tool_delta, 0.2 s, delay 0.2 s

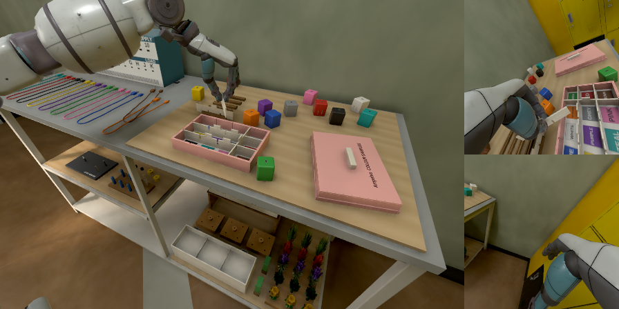R 704 130 -84, 0 100 0, 64 0 77, 119, tips 21 -14 152, 30 130 154, 6 130 155. L -28 260 601, 5 100 2, -98 6 -17, 0, tips 21 -48 153, 29 -66 154, 6 -67 154. Base. Head 40 39. Camera 378, 0 63 78, 100 0 0

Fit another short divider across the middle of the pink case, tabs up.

R500500500 L552510501500503538500t502482494i500511495m500505498 B500500500 E499500
